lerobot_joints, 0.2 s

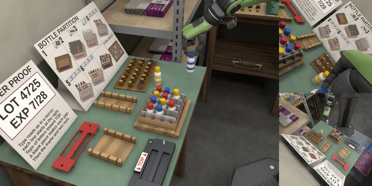R joints -21 29 115 -64 33, 371 -334 166, -4 -14 -99, 95 -31 1, 7, tips 15 31 124, 16 59 125, 6 45 62, -10 43 56. Torso joints 924. Base. Camera 808 456 688, -22 -75 -62, -95 31 -5
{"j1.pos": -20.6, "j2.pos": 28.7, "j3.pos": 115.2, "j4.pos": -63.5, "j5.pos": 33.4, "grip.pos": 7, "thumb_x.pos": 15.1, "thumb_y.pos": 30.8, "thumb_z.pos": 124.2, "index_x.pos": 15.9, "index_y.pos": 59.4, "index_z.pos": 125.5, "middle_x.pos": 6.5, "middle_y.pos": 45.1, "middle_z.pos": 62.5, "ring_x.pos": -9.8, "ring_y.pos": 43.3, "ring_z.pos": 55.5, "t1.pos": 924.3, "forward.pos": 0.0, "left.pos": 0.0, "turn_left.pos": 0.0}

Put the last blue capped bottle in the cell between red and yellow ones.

{"j1.pos": -13.2, "j2.pos": 21.2, "j3.pos": 115.1, "j4.pos": -68.2, "j5.pos": 21.7, "grip.pos": 0, "thumb_x.pos": 15.9, "thumb_y.pos": 41.6, "thumb_z.pos": 120.5, "index_x.pos": 17.1, "index_y.pos": 48.5, "index_z.pos": 122.3, "middle_x.pos": 6.4, "middle_y.pos": 44.6, "middle_z.pos": 62.9, "ring_x.pos": -9.8, "ring_y.pos": 43.5, "ring_z.pos": 55.5, "t1.pos": 924.4, "forward.pos": 0.0, "left.pos": 0.0, "turn_left.pos": 0.0}
